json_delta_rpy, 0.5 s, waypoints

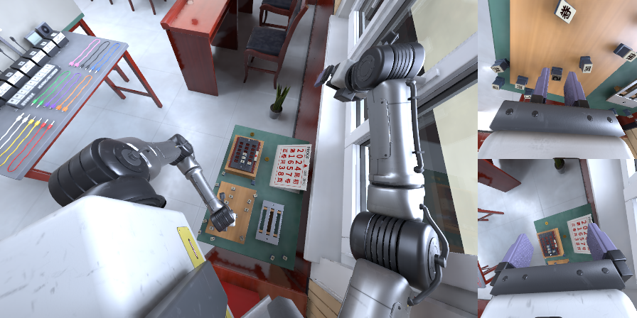R 633 206 517, 35 45 -82, 57 -80 -19, 94. L 146 95 54, 0 0 -100, 80 -60 0, 28. Base. Head 57 68. Camera 191 48 874, 20 31 -93, 84 -54 0

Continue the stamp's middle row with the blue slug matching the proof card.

{"right": {"position": {"x": 0.1, "y": 0.0, "z": 0.3}}, "left": {"position": {"x": 0.1, "y": -0.9, "z": -17.6}, "rotation": {"roll": 0.4, "pitch": -0.2, "yaw": -0.4}}, "base": {"forward": -0.3, "left": -0.4, "turn_left": 0.0}}
